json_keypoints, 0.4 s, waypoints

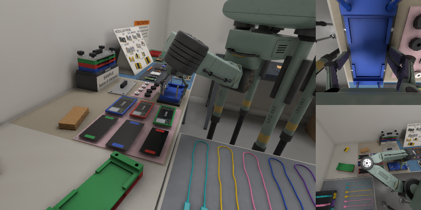R 366 -235 23, 0 0 -100, 72 -69 0, 102. Base. Camera 867 466 381, -45 -76 -46, -88 47 9
{"arm": {"points": [366.4, -235.0, 143.4, 322.3, -192.9, 23.4, 410.3, -277.1, 23.4]}, "base": [0.0, 0.0, 0.000]}

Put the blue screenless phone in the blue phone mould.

{"arm": {"points": [424.3, -226.6, 228.7, 384.3, -189.0, 108.7, 463.7, -264.8, 108.7]}, "base": [-0.3, 0.0, 0.000]}
